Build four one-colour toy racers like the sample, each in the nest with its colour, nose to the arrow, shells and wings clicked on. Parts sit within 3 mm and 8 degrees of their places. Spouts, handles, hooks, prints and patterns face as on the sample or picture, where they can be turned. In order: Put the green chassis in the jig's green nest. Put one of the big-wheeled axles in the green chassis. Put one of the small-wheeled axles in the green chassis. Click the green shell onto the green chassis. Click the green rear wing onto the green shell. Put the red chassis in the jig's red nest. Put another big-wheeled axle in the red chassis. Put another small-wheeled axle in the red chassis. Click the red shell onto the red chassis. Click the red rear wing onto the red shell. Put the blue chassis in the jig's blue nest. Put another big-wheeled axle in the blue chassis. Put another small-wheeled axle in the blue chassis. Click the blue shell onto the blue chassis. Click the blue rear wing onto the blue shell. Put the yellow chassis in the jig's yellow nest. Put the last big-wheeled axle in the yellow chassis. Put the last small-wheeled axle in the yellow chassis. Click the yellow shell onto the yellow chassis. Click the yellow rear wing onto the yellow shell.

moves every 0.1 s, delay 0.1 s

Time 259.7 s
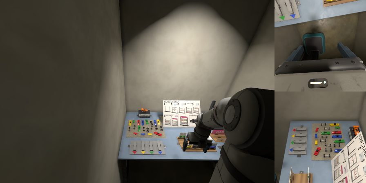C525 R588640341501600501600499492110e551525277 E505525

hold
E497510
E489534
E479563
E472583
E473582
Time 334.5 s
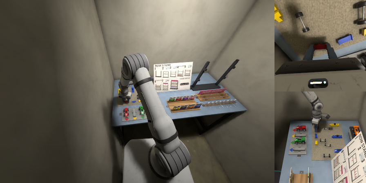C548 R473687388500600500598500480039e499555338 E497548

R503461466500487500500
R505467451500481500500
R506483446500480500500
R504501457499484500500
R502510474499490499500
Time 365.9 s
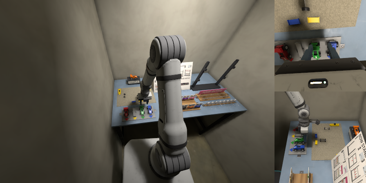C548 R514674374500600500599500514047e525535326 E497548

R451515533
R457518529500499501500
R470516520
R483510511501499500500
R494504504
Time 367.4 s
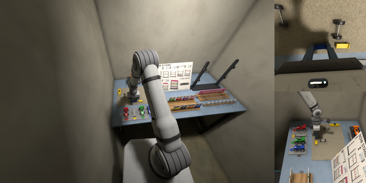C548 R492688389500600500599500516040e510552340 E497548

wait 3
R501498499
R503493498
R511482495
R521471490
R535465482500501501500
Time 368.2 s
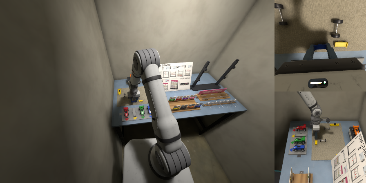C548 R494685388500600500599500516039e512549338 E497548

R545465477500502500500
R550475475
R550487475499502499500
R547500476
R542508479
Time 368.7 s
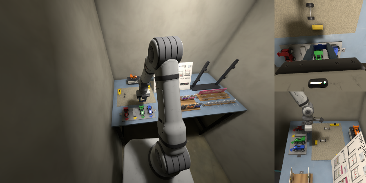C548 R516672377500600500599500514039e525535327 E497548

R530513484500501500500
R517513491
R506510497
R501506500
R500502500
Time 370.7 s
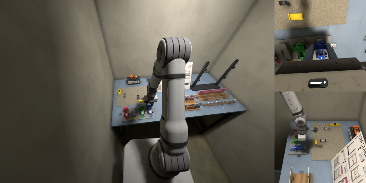C548 R529679371500600500599500512039e532537331 E497548

R500502499500500500508
hold
hold
R500500500
R500495500
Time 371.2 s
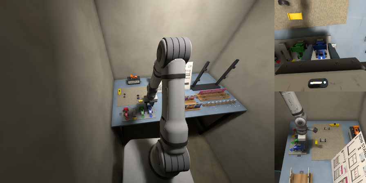C548 R529680370500600500599500512047e532537330 E497548

R500491500
R499487501
R497486502
R489490508
R479496514500500500472
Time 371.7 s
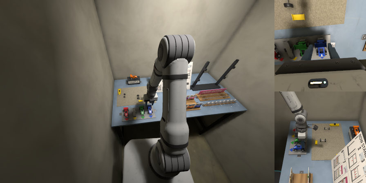C548 R528675371500600500599500512047e532534327 E497548

R466500524
R457501531
R451500534
R449500534
R449500535500499500500
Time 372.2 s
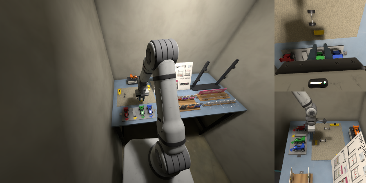C548 R509674384500600500599500512019e523539331 E497548

R450501535
R450501536
R450500535
R449500535
R449501535
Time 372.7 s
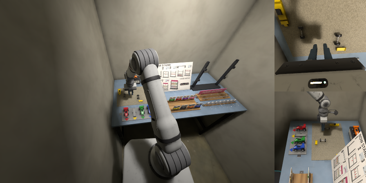C548 R483674402501600500599499513019e509550339 E497548

R450504535
R451508535500499501500
R453514533
R459518529
R472515520
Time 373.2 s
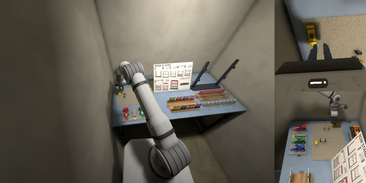C548 R458678419500600499599500514019e496571347 E497548

R484509511
R494503504
hold
hold
hold
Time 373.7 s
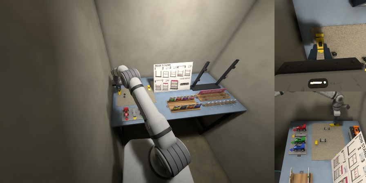C548 R452682423500600499599500514019e492582350 E497548

R500506500
R500513500
R500514500
R500509500500501500481
R501504500
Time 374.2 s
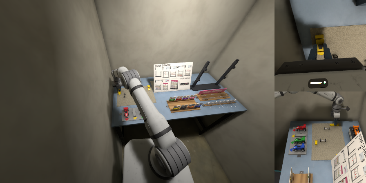C548 R452686424500600500599500514019e491584351 E497548

hold
R500501500
hold
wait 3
R500499499
R502496497
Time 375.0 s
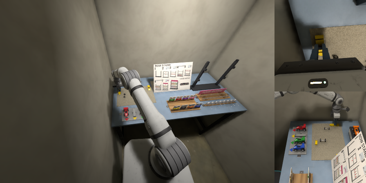C548 R452687424500600500599500513011e491585351 E497548

R507489489
R514480480
R522474467
R528472457
R531473452
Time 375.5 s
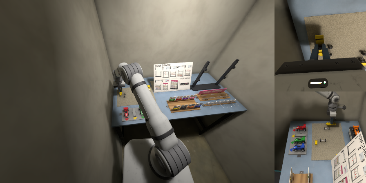C548 R459679414499600500599501513011e494572347 E497548

R531474451
R532481450
R532487450
R532495450
R532501451
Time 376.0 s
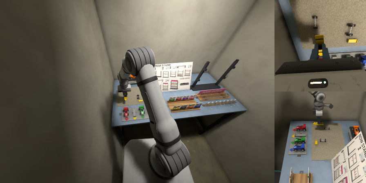C548 R474669389499600500599501513011e504546332 E497548

R532510451500501499500
R532516452
R529522455
R526522460
R518517472
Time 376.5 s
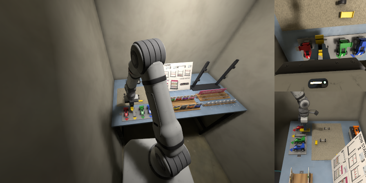C548 R490676365500600500599500512011e510537324 E497548

R510510484
R504506494
R501504498
R500502500
hold
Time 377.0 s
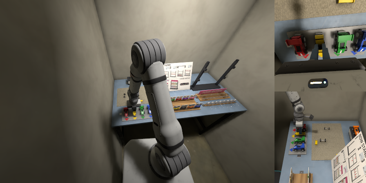C548 R494681359500600500599500512011e510537324 E497548

hold
R500500500497500500500
R500500499495500500500
R500502500
R500503501
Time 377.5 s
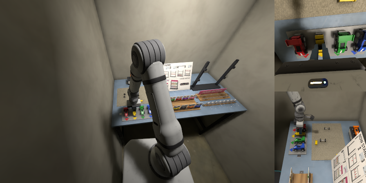C548 R494681359500600496599500512011e510538325 E497548

R500503501
R500503501
R500502500503500500500
R500502499505500500500
hold
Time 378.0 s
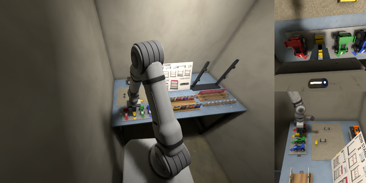C548 R494683359500600498599500512011e510539327 E497548

hold
R500500500
hold
R500500500500500500510
R500500500500500500508
hold
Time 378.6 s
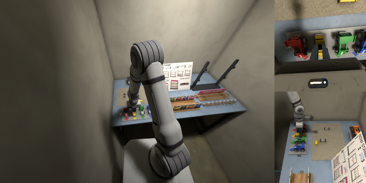C548 R494683359500600500599500512011e509539326 E497548

hold
R500499500
R500495500
R501488502500497500500
R503477510500490500500
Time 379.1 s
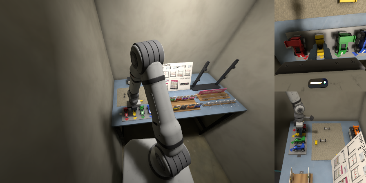C548 R494682359500600500599500512019e509538326 E497548

R504469520500480501532
R507473533500468501500
R509484542500459500500
R510494547500454500500
R510500548500453500500
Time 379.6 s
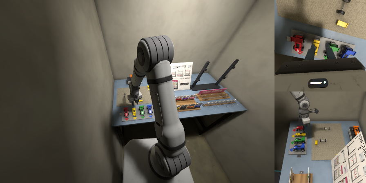C548 R497671371500600500586500552037e515535323 E497548

R510507547500452501500
R510514547500452501500
R510522545500455500500
R509525539501461500500
R506521527501472500500
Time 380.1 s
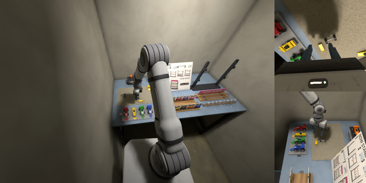C548 R502675395500600499521501598051e518546337 E497548

R503513515501484500500
hold
hold
hold
R500500500
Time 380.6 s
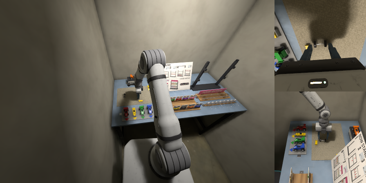C548 R504682403500600500493500600051e518553344 E497548

R500501500
R501508500500499500500
R501515500500498500500
R501516501
R500512501500500500482
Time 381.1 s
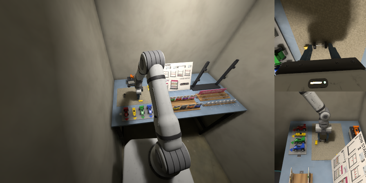C548 R504686403500600500492500600051e518555345 E497548

R500506500
hold
hold
hold
hold
R500495500
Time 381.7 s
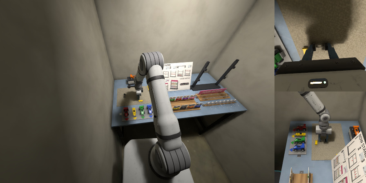C548 R504688403500600500492500600043e517557347 E497548

R500489499
R500480499
R499476497500502500500
R497481491500510500500
R495491482500520500500
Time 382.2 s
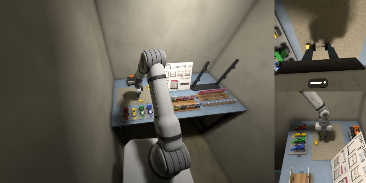C548 R503680402500600500494500600043e518552343 E497548

R493497472500532500500
R490499464500541500500
R489499459500546500500
R489500458499548500500
R489500458499548500500
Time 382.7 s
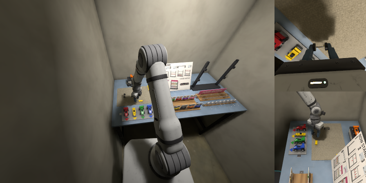C548 R499679386500600501555500583043e516545336 E497548

R489500459499548499500
R489502461500545499500
R491503466500540500500
R494504476500528500500
R496503487499516500500
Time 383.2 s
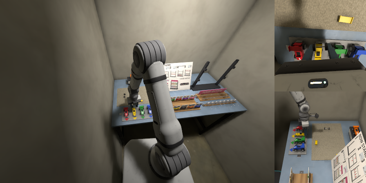C548 R494680367500600500598500522043e511539328 E497548

R498503495499507500500
R500503498
hold
R500501500
hold
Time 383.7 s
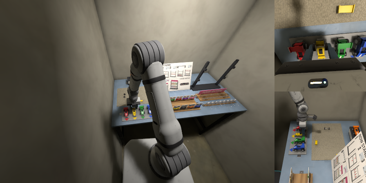C548 R493681365500600499599500512043e510539327 E497548

hold
R500501500
R500504500
R500508500
R500510500501500500500
R500509500
R500507499
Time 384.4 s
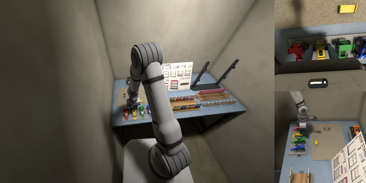C548 R493684365500600500599500512043e509541329 E497548

hold
hold
hold
R500500500500500500510
R500500500500500500508
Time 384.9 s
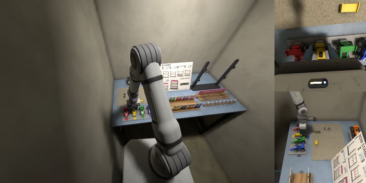C548 R493686365500600500599500512043e509542330 E497548

hold
hold
hold
R500500500
R500497500
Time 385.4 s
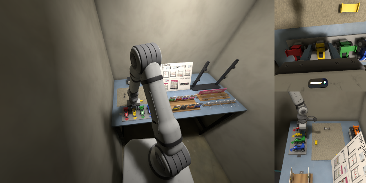C548 R493686365500600500599500512051e509542330 E497548

R500492500
R500483500
R500472500500499500500
R497471505500494500500
R491479514500486500500
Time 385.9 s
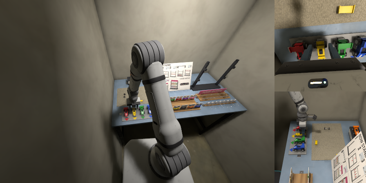C548 R493680365500600500599500513051e511538326 E497548

R484490527499475500500
R477497538499464500500
R474500544500456500500
R472500547500453501500
R472502547500453501500
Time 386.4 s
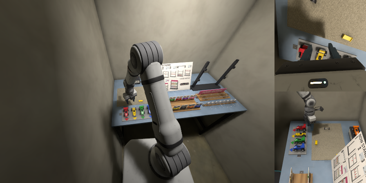C548 R484674379500600500582500558051e508541328 E497548

R472507547500453501500
R473513545501455501500
R474518542501458501500
R480517533501466500500
R487513521501478500500
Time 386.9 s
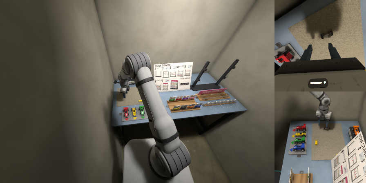C548 R471678402500600499516501599051e501557341 E497548

R494506510501490500500
R498502503500497501500
R500500500
R501500500500500500500
hold
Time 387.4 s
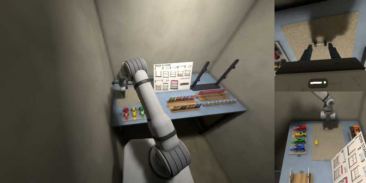C548 R467682408500600499495501600051e499563344 E497548

hold
R500509500
R500517500
R500518500
R500512500500500500482
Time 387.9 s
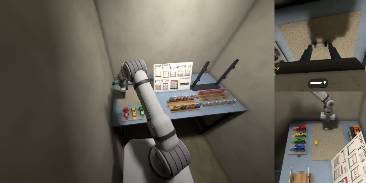C548 R467685408500600500495500600051e498565345 E497548

R501506500
R500503500
hold
R500502500
hold
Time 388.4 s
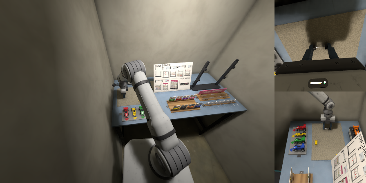C548 R467688408500600499495501600043e498567347 E497548

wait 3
R500500499
R502497497500502500500
R506489488500509500500
R511480478501518500500
R518474463501528500500
R523473452500536500500
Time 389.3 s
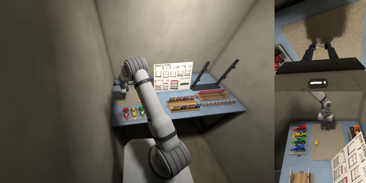C548 R470683402500600501512499599043e499561343 E497548

R526475447499541500500
R527479446499542499500
R528486446499543499500
R527493445499543499500
R527501446499542500500
